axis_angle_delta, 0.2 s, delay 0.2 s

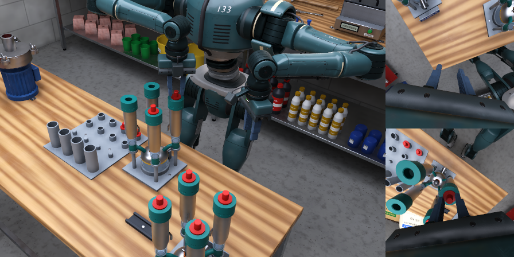R 348 45 324, 0 0 -100, -69 73 0, 26. L 357 322 306, 0 0 -100, -62 -79 0, 38. Base. Camera 1140 658 949, -65 -45 -61, -59 81 4

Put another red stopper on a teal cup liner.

right position: -3.1 -2.9 1.7; rotation: -0.83 -0.50 -0.22 0.1
left position: 0.0 0.0 0.0
